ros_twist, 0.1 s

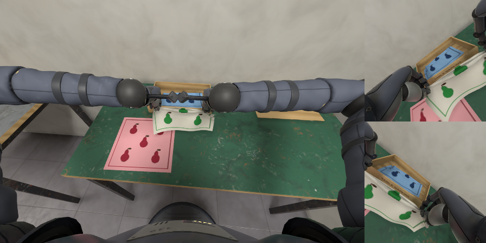R 496 -95 158, 12 -2 -99, 99 -8 12, 0, tips 17 44 122, 23 54 125, 2 46 125, -13 47 122, -27 49 109. L 510 103 156, 12 -1 -99, -99 7 -12, 0, tips 17 -45 124, 21 -59 125, 4 -50 125, -12 -49 121, -28 -51 109. Base. Head 0 52. Camera 125 1 557, 62 0 -79, 0 -100 0

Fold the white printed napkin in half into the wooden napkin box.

right_twist: {linear: {x: 0.068, y: 0.058, z: -0.021}, angular: {x: 0.00, y: 0.00, z: 0.00}}
right_gripper: {position: 0.000}
right_thumb: {thumb_x: 0.000, thumb_y: 0.000, thumb_z: 0.000}
right_index: {index_x: 0.000, index_y: 0.000, index_z: 0.000}
right_middle: {middle_x: 0.000, middle_y: 0.000, middle_z: 0.000}
right_ring: {ring_x: 0.000, ring_y: 0.000, ring_z: 0.000}
right_little: {little_x: 0.000, little_y: 0.000, little_z: 0.000}
left_twist: {linear: {x: 0.067, y: 0.054, z: -0.018}, angular: {x: -0.01, y: -0.07, z: -0.01}}
left_gripper: {position: 0.000}
left_thumb: {thumb_x: 0.000, thumb_y: 0.000, thumb_z: 0.000}
left_index: {index_x: 0.000, index_y: 0.000, index_z: 0.000}
left_middle: {middle_x: 0.000, middle_y: 0.000, middle_z: 0.000}
left_ring: {ring_x: 0.000, ring_y: 0.000, ring_z: 0.000}
left_little: {little_x: 0.000, little_y: 0.000, little_z: 0.000}
cmd_vel: {linear: {x: 0.000, y: 0.000}, angular: {z: 0.00}}
head: {pan: 0.00, tilt: 0.00}
